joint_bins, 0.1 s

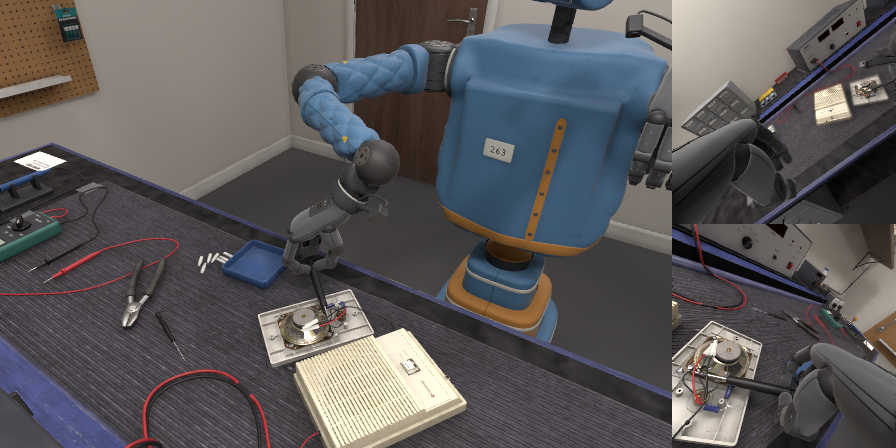R joints 97 30 -96 90 57 -98 115, 611 -215 43, 2 3 -100, 57 -82 -1, 0, tips 17 38 108, 25 59 109, 6 45 63, -14 43 56. L joints 114 50 -66 125 84 -104 71, 438 201 280, 0 0 -100, -100 0 0, 22, tips 17 -27 124, 25 -66 125, 6 -66 125, -14 -67 121. Torso joints 328. Camera 1105 159 548, -69 -46 -55, -55 83 0

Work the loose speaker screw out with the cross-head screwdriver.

128 128 128 128 127 128 129 0 128 128 128 128 128 128 128 128 128 128 128 128 128 128 128 128 128 128 128 59 128 128 128 128 128 128 128 128 128 128 128 128 128
